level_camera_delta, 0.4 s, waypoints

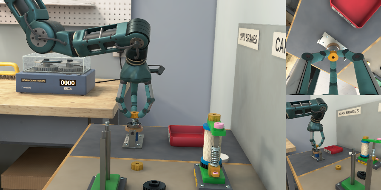R -17 272 1075, 0 100 0, 7 0 -100, 24, tips 0 -20 152, 17 10 152, -18 10 152. Camera 365, 1 20 98, 100 -3 0

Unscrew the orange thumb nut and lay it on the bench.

R499497500500494500485t500513494i485491492m514492493
